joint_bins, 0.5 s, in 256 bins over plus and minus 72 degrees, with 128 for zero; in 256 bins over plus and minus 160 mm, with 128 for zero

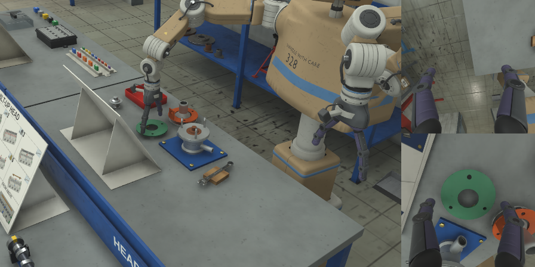R joints 92 36 -127 67 -57 14 -93, 452 -396 43, 0 0 -100, -78 -62 0, 126, tips 0 -74 147, 0 73 147. L joints -24 146 24 90 -76 50 -149, 372 427 382, 0 0 -100, 0 -100 0, 126, tips 0 75 146, 0 -74 147. Torso joints 604. Base. Camera 1099 991 961, -45 -72 -53, -86 50 6

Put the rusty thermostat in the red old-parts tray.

136 131 135 152 119 119 144 187 128 140 128 128 111 128 128 128 128 128 128 128 128 255 128 128 128 128 128 128 128 128 128 128
